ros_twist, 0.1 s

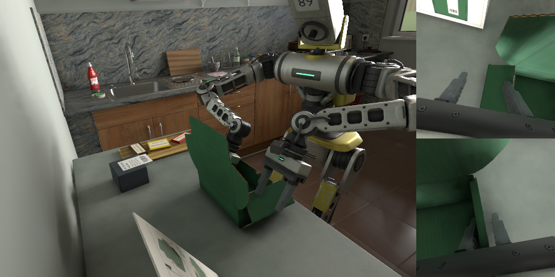R 469 -104 24, 51 -17 -84, -11 -99 13, 24. L 504 197 127, 50 -5 -87, -11 -99 -1, 67. Base. Camera 921 542 549, -51 -75 -42, -81 59 -6

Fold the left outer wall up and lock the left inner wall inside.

right_twist: {linear: {x: 0.000, y: 0.000, z: 0.000}, angular: {x: 0.00, y: 0.00, z: 0.00}}
right_gripper: {position: 0.024}
left_twist: {linear: {x: -0.013, y: -0.138, z: -0.013}, angular: {x: 0.00, y: 0.00, z: 0.00}}
left_gripper: {position: 0.068}
cmd_vel: {linear: {x: 0.000, y: 0.000}, angular: {z: 0.00}}
